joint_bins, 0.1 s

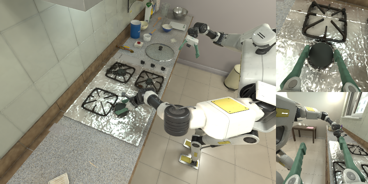R joints 64 52 -27 116 -52 42 -132, 454 -129 337, -15 99 -7, 96 16 24, 124. L joints 115 41 -116 88 -38 -29 -44, 749 353 41, 62 5 -78, 9 -100 0, 91. Torso joints 489. Camera 411 907 991, 24 -60 -76, -90 -44 7

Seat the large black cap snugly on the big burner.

128 128 128 128 128 128 128 255 127 128 128 127 129 128 127 176 128
